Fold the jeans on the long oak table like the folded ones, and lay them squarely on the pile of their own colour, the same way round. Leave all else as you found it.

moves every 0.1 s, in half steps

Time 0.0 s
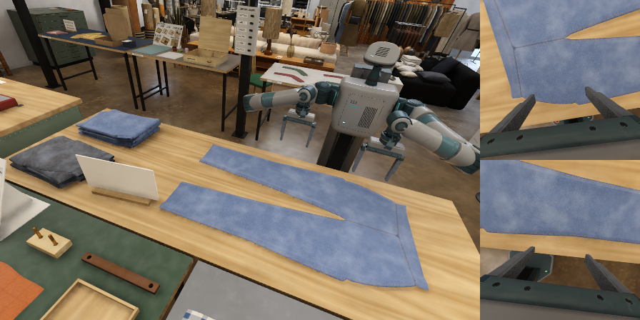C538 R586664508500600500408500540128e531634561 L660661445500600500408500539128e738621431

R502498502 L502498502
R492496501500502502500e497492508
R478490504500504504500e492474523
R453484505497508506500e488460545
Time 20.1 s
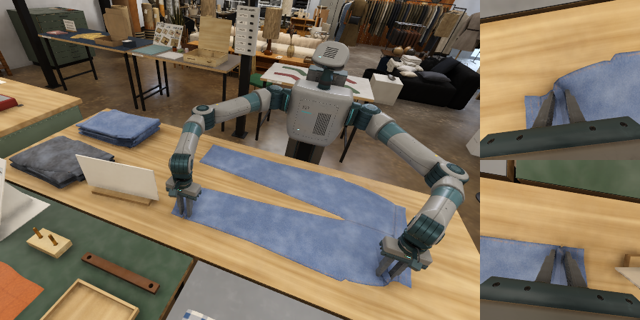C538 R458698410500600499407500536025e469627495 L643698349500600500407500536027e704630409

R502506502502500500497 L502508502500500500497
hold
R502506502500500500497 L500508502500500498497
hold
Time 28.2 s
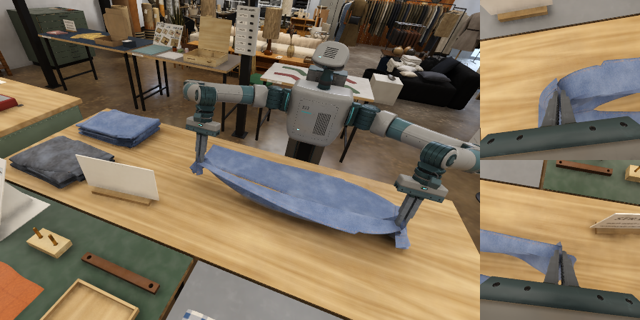C538 R469652442491597476407500536006e452612537 L652658374491597476407500536005e733616424

hold
B499500500
B492500500
R502496504 B480500500
B466500500
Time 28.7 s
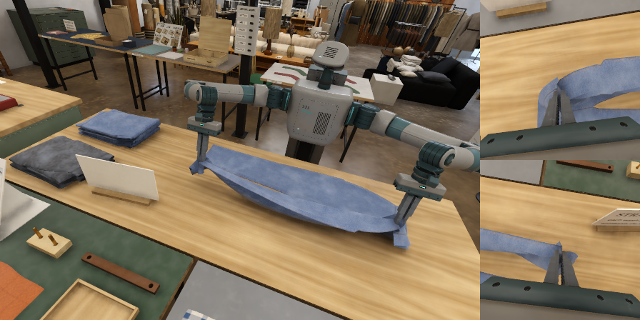C538 R471653447491597477407500536006e454612540 L654659378491597477407500536005e735616428

B454500500
L505492509 B445500500
R500496504500500500500 B441500499
B442500499
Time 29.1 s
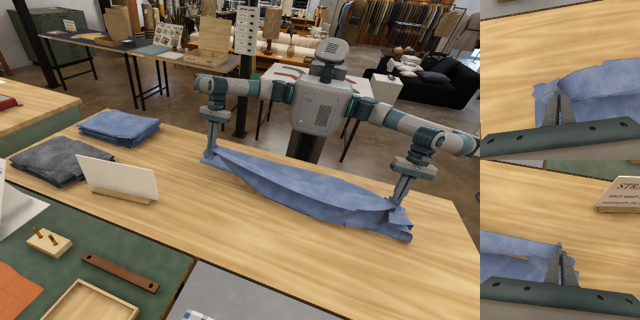C538 R480651471491597476407500536006e462612562 L663657402490597476407500536005e743616449

B446500500
B453500500
B463500500
B476500500
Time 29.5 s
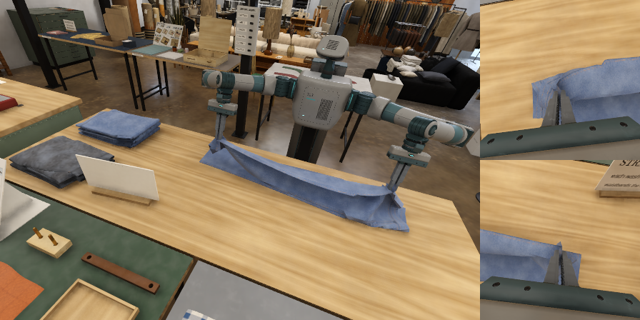C538 R487651489491597476407500536006e470612581 L670658420490597476407500536005e750616468

hold
hold
hold
hold
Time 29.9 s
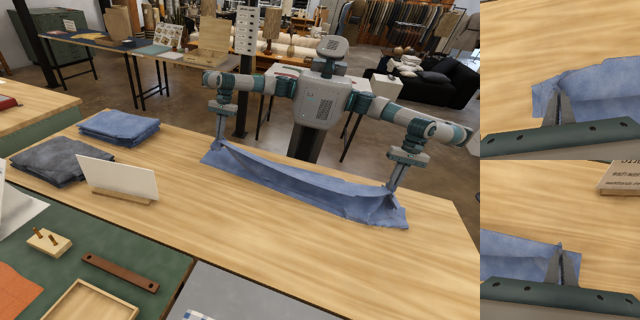C538 R487653488491597477407500536006e470612583 L670659419491597477407500536005e751616470

hold
hold
hold
hold
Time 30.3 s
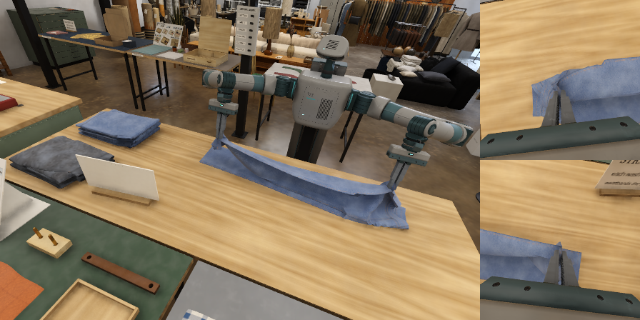C538 R487652489491597476407500536006e470612583 L670658420491597476407500536005e751616470

hold
hold
R502496504
hold
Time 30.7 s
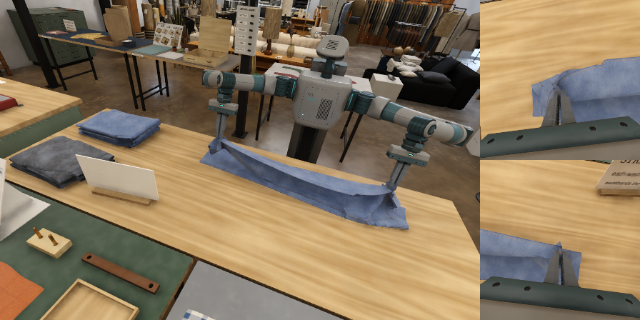C538 R487652489491597476407500536006e470612583 L670658420491597476407500536005e751616470

hold
hold
hold
hold
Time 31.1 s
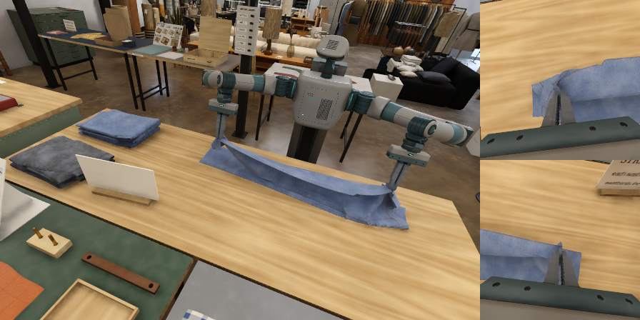C538 R487652489491597476407500536006e470612583 L670658420491597476407500536005e751616470

hold
hold
hold
hold
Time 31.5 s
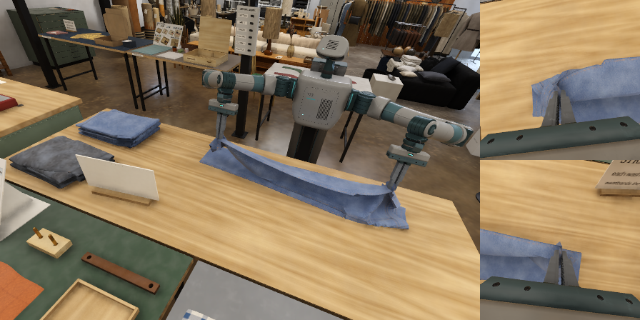C538 R487652489491597476407500536006e470612583 L670658420491597476407500536005e751616470

hold
hold
hold
hold
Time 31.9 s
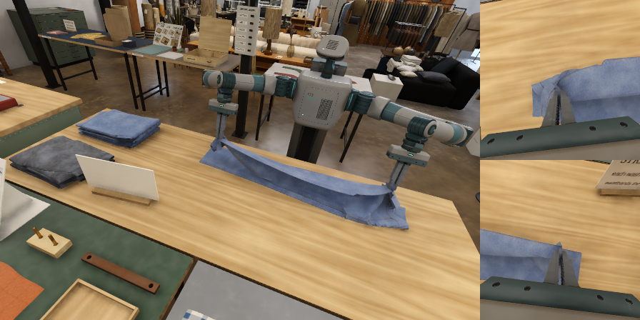C538 R487652489491597476407500536006e470612583 L670658420491597476407500536005e751616470

hold
hold
hold
hold
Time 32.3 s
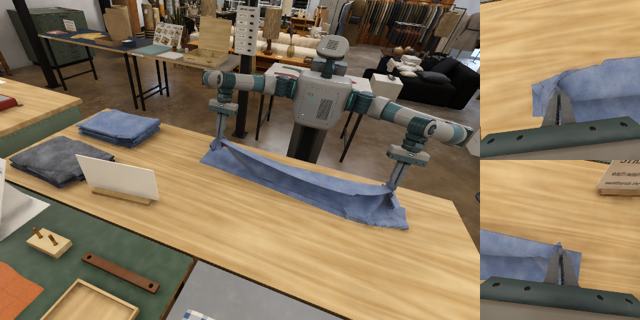C538 R487652489491597476407500536006e470612583 L670658420491597476407500536005e751616470

hold
hold
hold
hold
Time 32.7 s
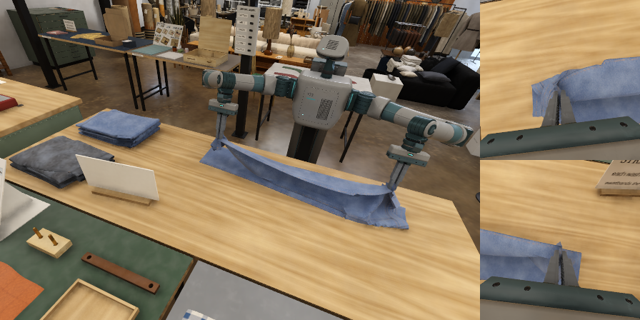C538 R487652489491597476407500536006e470612583 L670658420491597476407500536005e751616470

hold
hold
hold
hold
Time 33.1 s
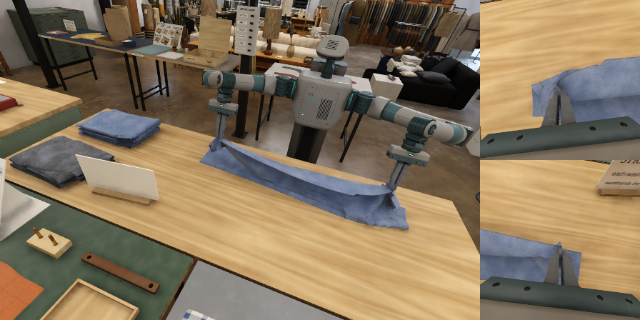C538 R487652489491597476407500536006e470612583 L670658420491597476407500536005e751616470

hold
hold
hold
hold
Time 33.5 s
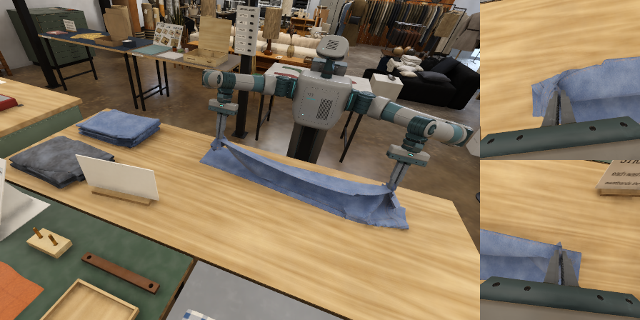C538 R487652489491597476407500536006e470612583 L670658420491597476407500536005e751616470

hold
hold
R500502500494500503500 L502502502494500503500
R500508500485502507500 L502506502485500507500
R500514500477502510500 L502510500473500509500
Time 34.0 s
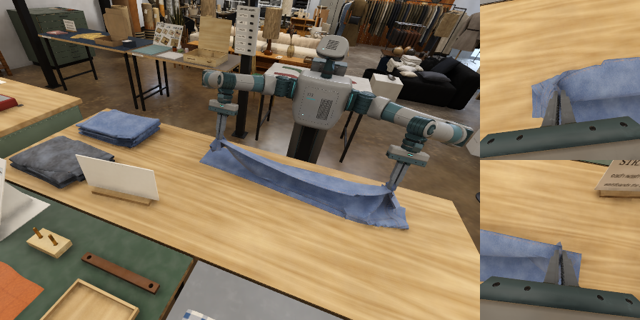C538 R487652489490596473407500536006e470612585 L670659420489596473407500536005e753616471

R498520500469500513500 L502512502465500513500
R498524498462500514500 L500516502458500516500
R498528500458500516500 L500518502454500518500
R502528502458500516500 L501520506454500518500
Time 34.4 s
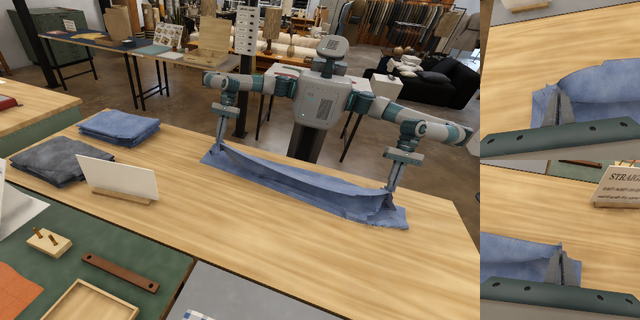C538 R486657488482588456407500537006e469617595 L670662420482587453407500536005e761620478

R503528506460500514500 L503520508458502516500
R505526511462498514500 L503520510462502514500
R507526515465498513500 L503520512467502513500
R508526519469500513500 L505520515471500513500
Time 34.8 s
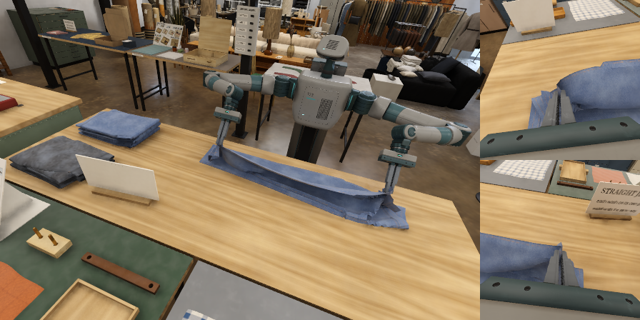C538 R487661489475575438407500537006e469621608 L670665421475572436407501536005e769625486

R510524521471500511500 L505518515475500512500
R510522523473500509500 L507516515477500510500
R510520521477498508500 L505514515481500508500
R508516519481500506500 L505512513485500505500
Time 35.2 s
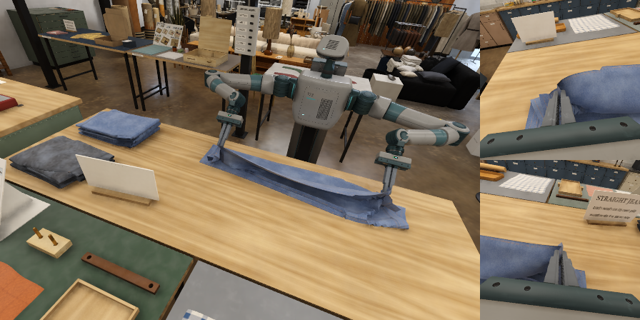C538 R488666492471563428407500537006e470624617 L671669423471562427407500536005e773627492

R507512515485500505500 L503508510490500503500
R505506511 L503504506
hold
L502500504498500502500
